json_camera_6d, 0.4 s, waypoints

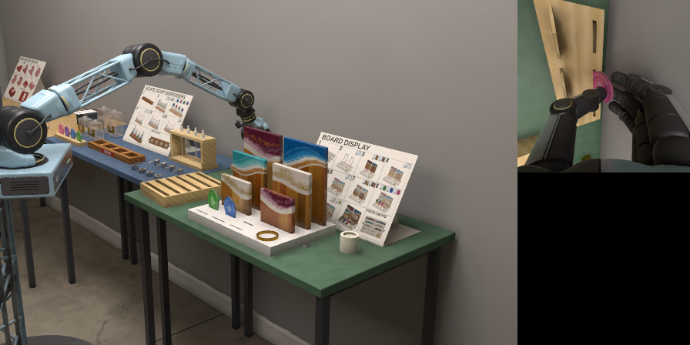R 22 -75 2761, 33 78 53, 69 -59 43, 2, tips 0 -6 174, 30 21 178, 0 19 178, -30 21 178. Base. Camera 812, 0 -96 -29
{"arm": {"position": [0.022, -0.075, 2.761], "rotation": [-0.646, -0.218, 0.731, 0.686, -0.585, 0.432], "gripper": 0.002, "thumb": [0.000, -0.006, 0.174], "index": [0.030, 0.021, 0.178], "middle": [0.000, 0.019, 0.178], "ring": [-0.030, 0.021, 0.178]}, "base": [0.000, 0.000, 0.000]}

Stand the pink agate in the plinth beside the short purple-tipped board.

{"arm": {"position": [0.020, -0.099, 2.750], "rotation": [-0.646, -0.218, 0.731, 0.685, -0.587, 0.431], "gripper": 0.000, "thumb": [0.000, 0.006, 0.167], "index": [0.030, 0.022, 0.178], "middle": [0.000, 0.005, 0.173], "ring": [-0.030, 0.022, 0.178]}, "base": [0.000, 0.000, 0.000]}
